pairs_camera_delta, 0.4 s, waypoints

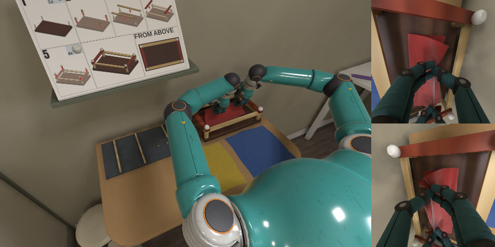R 277 -116 1003, -12 43 90, 40 85 -35, 0, tips 0 -7 146, 12 4 148, -12 4 148. L 157 -72 968, -12 42 90, -39 -85 35, 0, tips 0 6 146, 12 -4 148, -12 -4 147. Base. Camera 719, -3 -72 -69

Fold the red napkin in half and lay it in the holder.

R: position x=+8 y=+5 z=-23 rotation rx=-5.5 ry=+1.7 rz=-1.6 thumb thumb_x=+0 thumb_y=+15 thumb_z=-8 index index_x=+0 index_y=-13 index_z=-7 middle middle_x=+0 middle_y=-13 middle_z=-6 | L: position x=+8 y=+5 z=-22 rotation rx=-5.4 ry=+1.8 rz=-1.6 thumb thumb_x=+0 thumb_y=-15 thumb_z=-7 index index_x=+0 index_y=+13 index_z=-6 middle middle_x=+0 middle_y=+12 middle_z=-6 | base forward=+0 left=+0 turn_left=+0.0
